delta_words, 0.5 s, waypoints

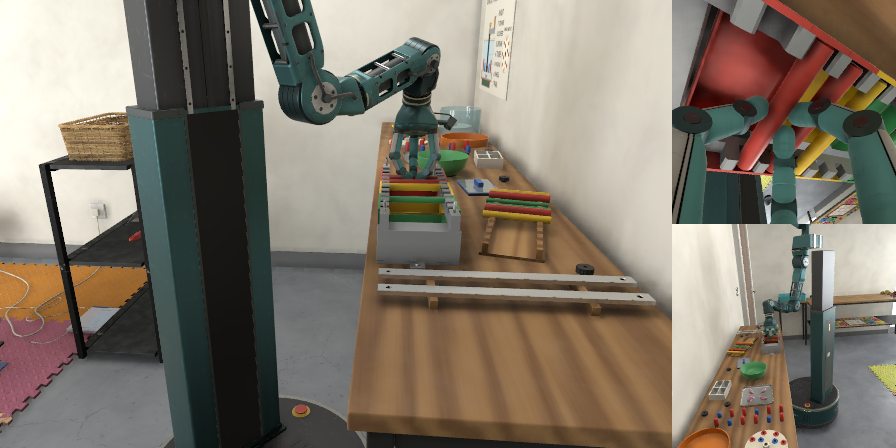R 164 265 1057, -3 96 -27, -10 -27 -96, 15, tips 0 -22 152, 11 6 150, -11 6 149. Base. Camera 355, 0 33 94, 100 1 0

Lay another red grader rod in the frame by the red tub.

R left 1 up 1 away 1 tipaway 1 open 12t500499500i509505503m491506503 B500500500
